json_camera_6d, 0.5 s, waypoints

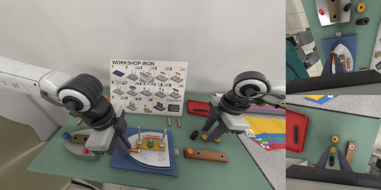R 286 173 421, 0 78 63, -11 63 -77, 38. L -59 194 346, 24 77 59, 11 -63 77, 11. Base. Camera 444, 0 -78 -63
{"right": {"position": [0.286, 0.173, 0.421], "rotation": [0.994, 0.071, -0.085, -0.111, 0.626, -0.772], "gripper": 0.038}, "left": {"position": [-0.059, 0.194, 0.346], "rotation": [-0.965, 0.118, 0.236, 0.113, -0.625, 0.772], "gripper": 0.011}, "base": [0.000, 0.000, 0.000]}

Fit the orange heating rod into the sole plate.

{"right": {"position": [0.287, 0.173, 0.420], "rotation": [0.994, 0.071, -0.085, -0.111, 0.626, -0.772], "gripper": 0.038}, "left": {"position": [-0.056, 0.198, 0.349], "rotation": [-0.966, 0.113, 0.232, 0.112, -0.625, 0.772], "gripper": 0.000}, "base": [0.000, 0.000, 0.000]}
